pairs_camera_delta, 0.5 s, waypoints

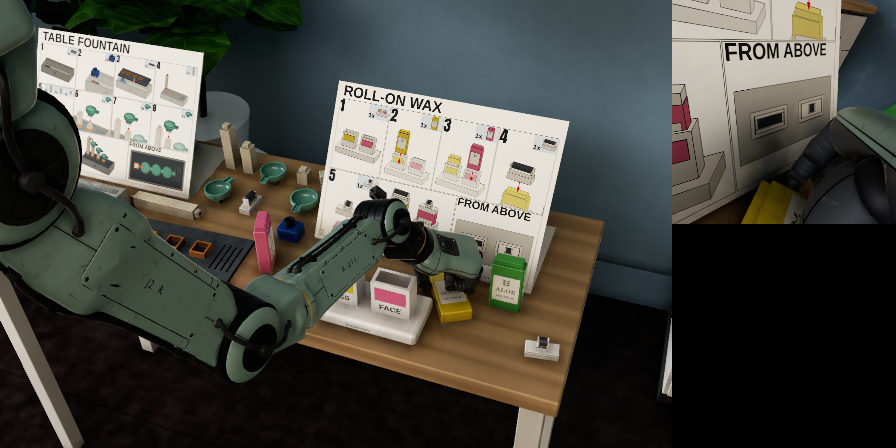R 194 100 1345, 3 58 82, 99 -13 5, 31, tips 19 21 149, 19 91 150, 8 52 85, -13 49 76. Camera 967, -6 -77 -64

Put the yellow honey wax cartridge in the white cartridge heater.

position x=-2 y=-19 z=-43 rotation rx=+2.7 ry=-0.4 rz=+0.2 grip=-15 thumb thumb_x=+0 thumb_y=+3 thumb_z=+0 index index_x=+0 index_y=-4 index_z=+0 middle middle_x=+0 middle_y=+0 middle_z=-1 ring ring_x=+0 ring_y=+0 ring_z=-1
